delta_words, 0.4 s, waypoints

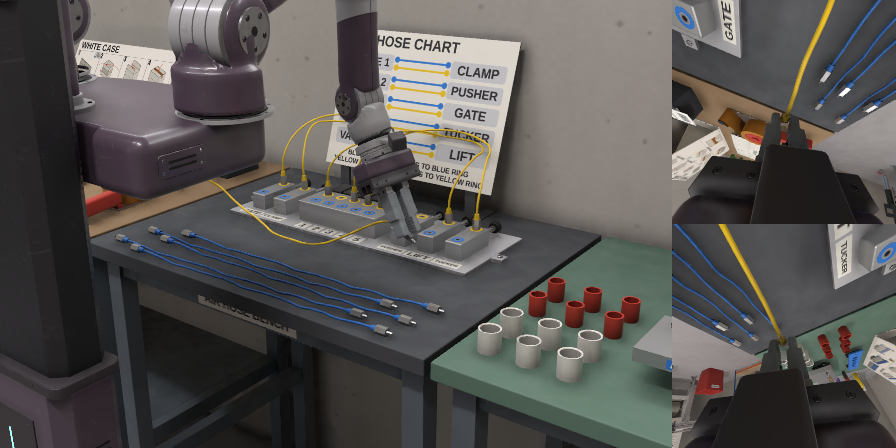R 105 506 1352, 33 88 -35, 83 -9 55, 13. L -304 508 1681, -30 88 37, -52 17 -84, 13. Base. Camera 621, -1 34 94, 100 2 0

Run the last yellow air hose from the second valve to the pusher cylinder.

R right 12 up 36 away 16 tipaway 19 cw 17 tipleft 6 close 13 L right 37 up 35 near 3 tipnear 5 ccw 9 tipright 21 close 13 B500500500
